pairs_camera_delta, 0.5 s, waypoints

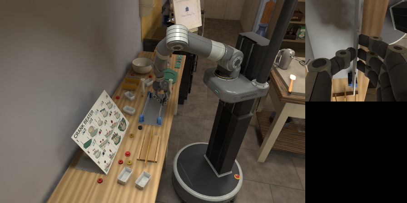R 70 -6 1549, 11 81 58, 98 2 -21, 0, tips 0 -11 176, 30 10 177, 0 9 178, -30 10 177. Base. Camera 1036, 1 -79 -61

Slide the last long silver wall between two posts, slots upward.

position x=+0 y=+8 z=+6 thumb thumb_x=+0 thumb_y=+21 thumb_z=-11 index index_x=+0 index_y=-11 index_z=-5 middle middle_x=+0 middle_y=-14 middle_z=-6 ring ring_x=+0 ring_y=-11 ring_z=-5 | base forward=+0 left=+0 turn_left=+0.0
